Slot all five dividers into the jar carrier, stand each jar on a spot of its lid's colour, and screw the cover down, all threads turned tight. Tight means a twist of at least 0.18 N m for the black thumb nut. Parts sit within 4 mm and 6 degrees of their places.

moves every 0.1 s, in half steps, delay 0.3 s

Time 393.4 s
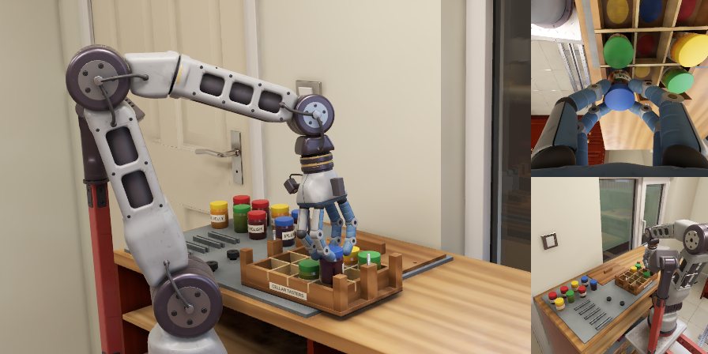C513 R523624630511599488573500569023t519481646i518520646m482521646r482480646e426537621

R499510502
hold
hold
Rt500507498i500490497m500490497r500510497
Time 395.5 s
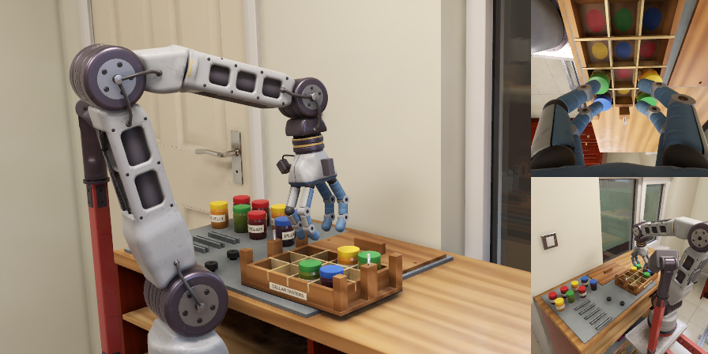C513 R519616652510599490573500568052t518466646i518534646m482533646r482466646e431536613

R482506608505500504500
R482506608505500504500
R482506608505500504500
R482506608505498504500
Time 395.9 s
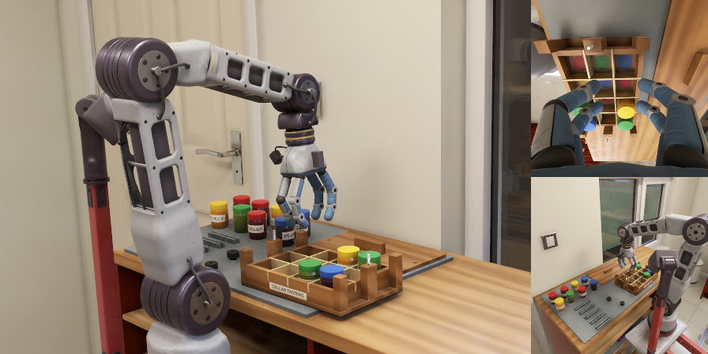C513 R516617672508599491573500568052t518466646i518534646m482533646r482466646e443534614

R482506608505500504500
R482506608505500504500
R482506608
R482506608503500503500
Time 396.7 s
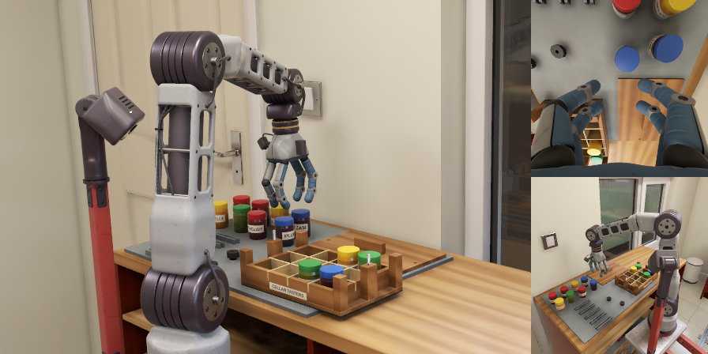C513 R508619721503600496573500569052t518466646i518534646m482533646r482466646e463533639

R483514598504500501500
R485520586504500501500
R490526564503500503500
R494532544
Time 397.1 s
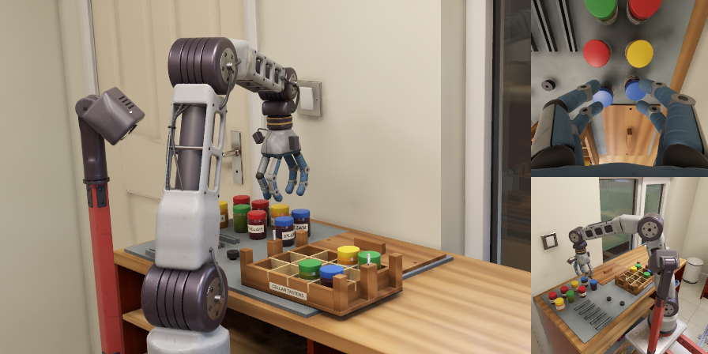C513 R504621741501600498573500569052t518466646i518534646m482533646r482466646e468538656

R496526524
R497518510
R499510502
R500504500502500501500
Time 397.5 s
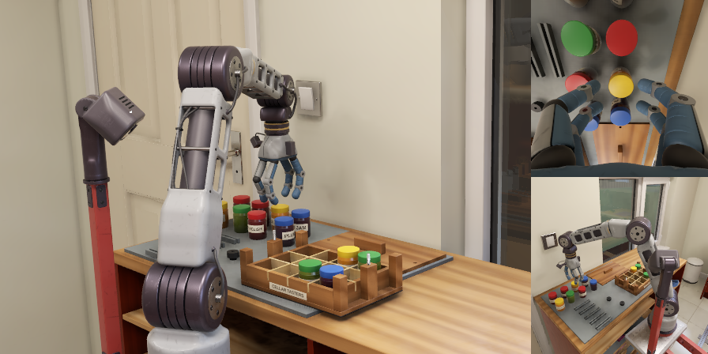C513 R502627756500600499573501569052t518466646i518534646m482533646r482466646e471542669

hold
hold
hold
R502510501t500503500i500497500m500497500r500503500
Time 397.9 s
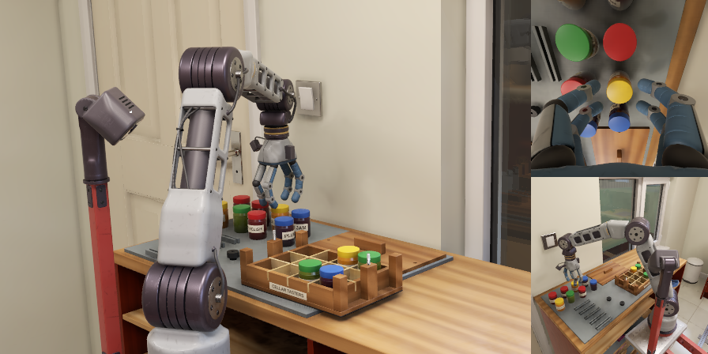C513 R502629757500600500573500569052t518466646i518534646m482533646r482466646e471543670

R503520499t500505500i500496500m500495500r500505500
R501526498
R500522500t500505500i500496500m500496500r500505500
R500516500t500505500i500496500m500495500r500505500
R500508500t500505500i500496500
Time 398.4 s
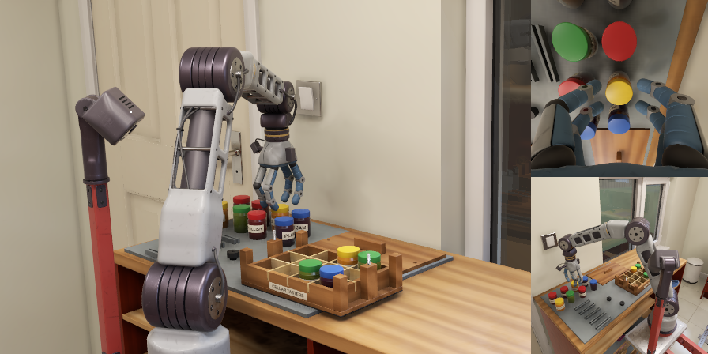C513 R502631757500600500573500569047t518469646i518532646m482531646r482468646e471543670

Rt500505500i500496500m500496500r500504500
Rt500505500i500496500m500496500r500504500
R500500500t500505500i500496500m500496500r500504500
Rt500499500i500496500m500496500r500504500
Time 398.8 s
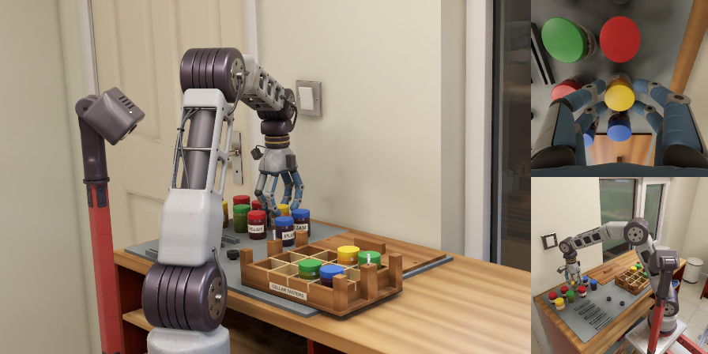C513 R502634757500600500573500569037t518475646i518527646m482526646r482474646e472544671

Ri500496500m500501500r500504500
Ri500501500m500501500r500504500
Rt500503499i500498499m500496499r500503499
Rt500509498i500490497m500488497r500510497
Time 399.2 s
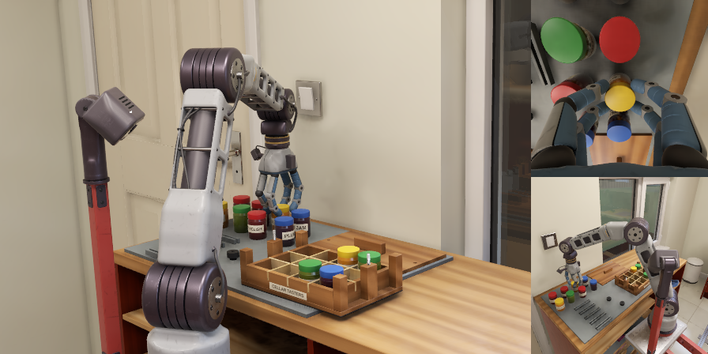C513 R502634757500600500573500569029t519478647i518523646m482523647r482478646e472544671

Rt500514495i500482494m500481493r500517493
Rt500512496m500483494
Rr500516494
hold
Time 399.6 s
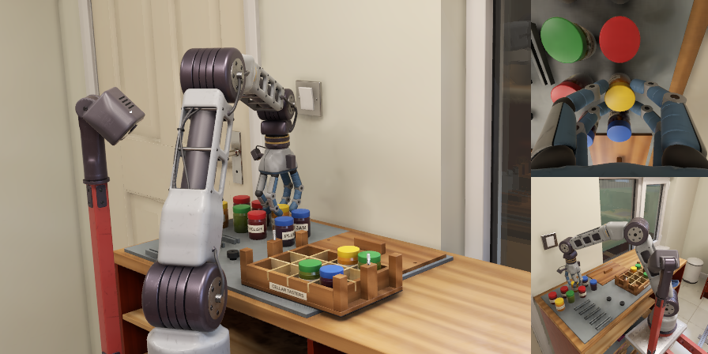C513 R502634757500600500573500569027t519479646i518522646m482521646r482480646e472544671

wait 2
R500482500
R501460498
R501430490
R501414477
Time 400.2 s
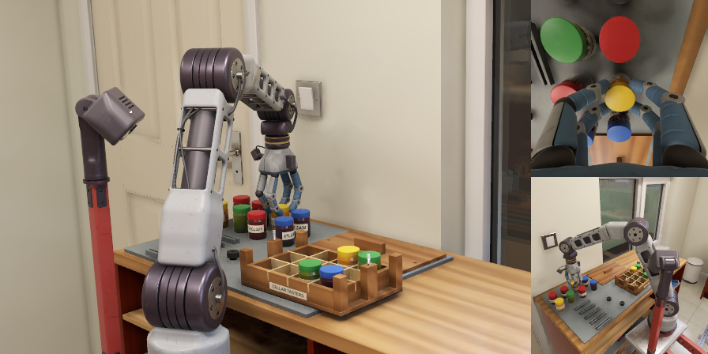C513 R502634757500600500573500569024t519480646i518521646m482520646r482481646e472544671

R501418450t500512496i500482494m500482494r500518494
R502440421
R502458402
R502472396t499512496r500518493
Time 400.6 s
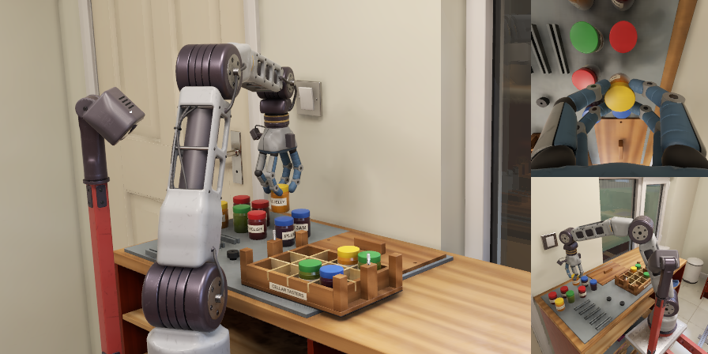C513 R502619753500600500573500569024t519480646i518521646m482520646r482481646e470541666

R503482394
R505488394
R503492394
R503494392
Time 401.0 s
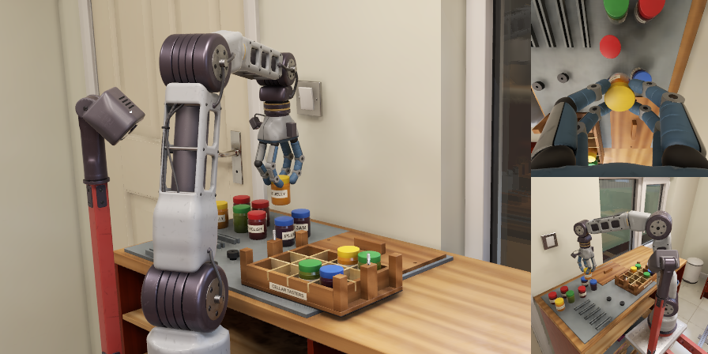C513 R503611735500600501573500569024t519481646i518521646m482520646r482481646e465535648

R503494392
R505492394
R503492394
R503494392
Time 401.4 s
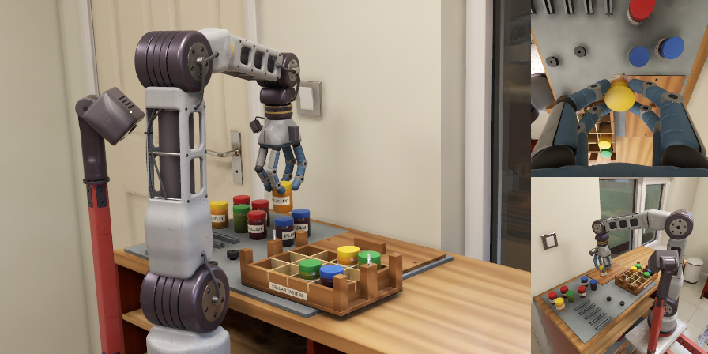C513 R503609709500600501573500569024t519481646i518520646m482520646r482481646e458532629

R503494392
R505492394
R505494394
R505496394
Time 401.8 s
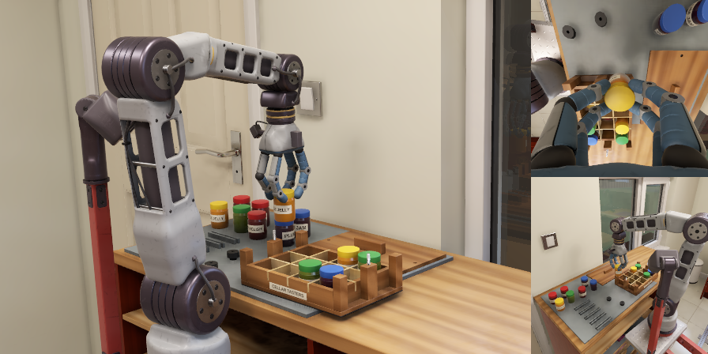C513 R504608689500600501573500569024t519481646i518520646m482520646r482481646e447534614

R503502400
R503510413
R504520434
R505526453
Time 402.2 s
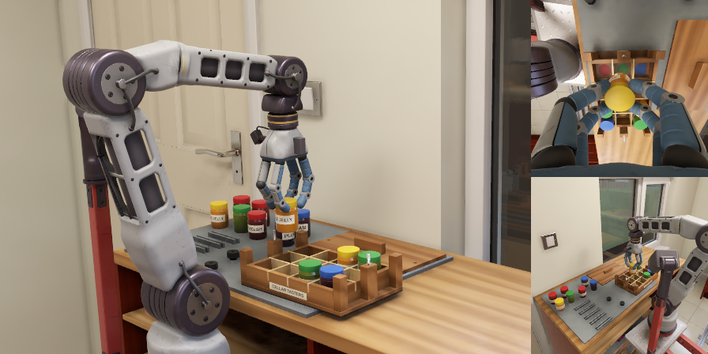C513 R504607663499600501573500569024t519481646i518520646m482520646r482481646e431537606

R502524473
R501518490
hold
R500502500498500499500
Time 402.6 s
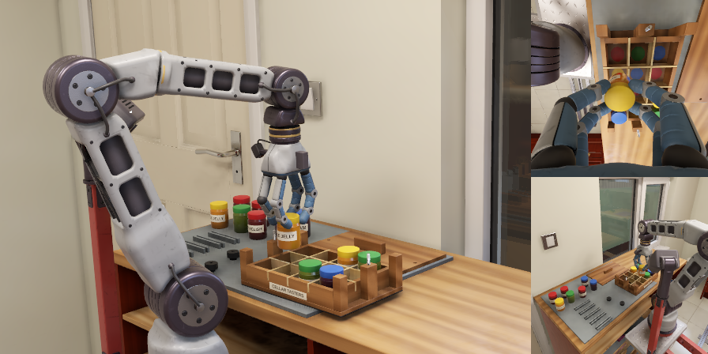C513 R505612650499600501573500569024t519481646i518520646m482520646r482481646e421540609

hold
R500500500
hold
hold
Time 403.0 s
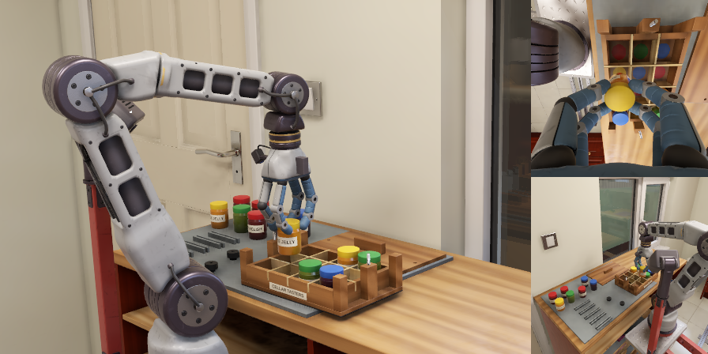C513 R505614650500600500573500569024t519481646i518520646m482520646r482481646e420540609

R500516500
R500536500
R500552500
R500558500
R500556500
R500548500
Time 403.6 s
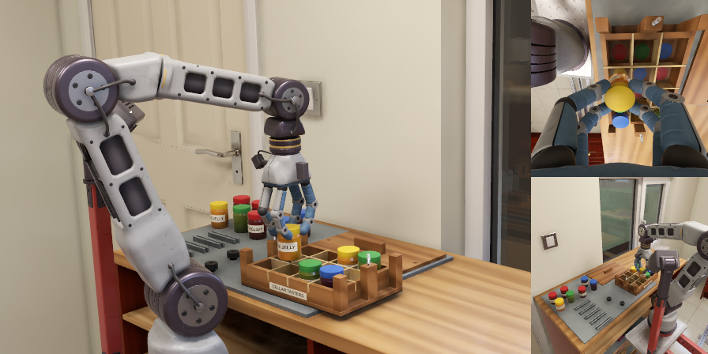C513 R505617650500600500573500569024t519481646i518520646m482520646r482481646e421540609

R500534500
R500522500
hold
hold
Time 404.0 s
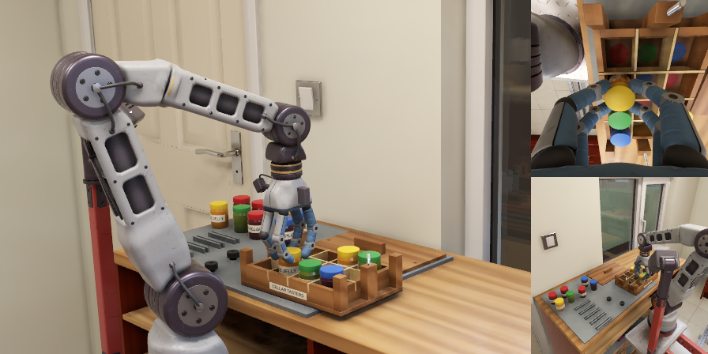C513 R505629650500600500573501569024t519481646i518520646m482520646r482481646e424539610

Rt500509496i501486495m501487495r501513495
Rt500503499i500495499m500495499r500505499
Rt500499500i500501500m500501500r500499500
R500502500
Rt500499500i500501500
Rm500501500r500499500
R499500502t500497500i500503500m500503500r500497500
R499494502t499493500i500507500m500508500r500491500
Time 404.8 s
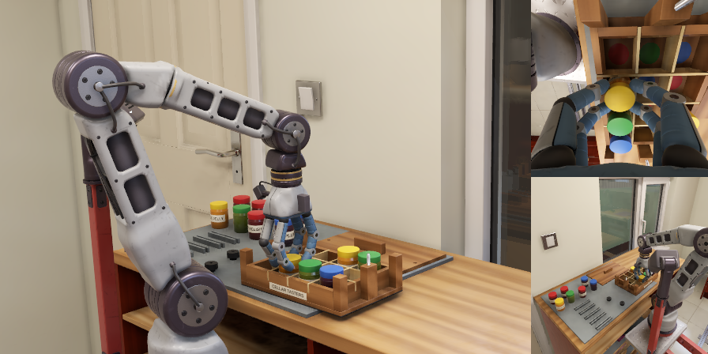C513 R505632650500600500573500569028t519478646i518522646m482521646r482479646e424538611

R499472504t499488500i500513500m500512500r500487500
R498448514i500510500r500489500
R492436539i500505500r500494500
R489438568
R483460591
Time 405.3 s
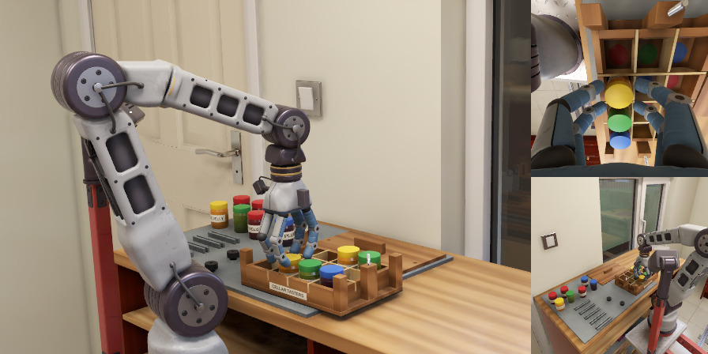C513 R505628651500600500573500569046t518469646i518531646m482530646r482470646e424539610

R481484603
R480500609502500501500i500500501
R481506610
R481508610
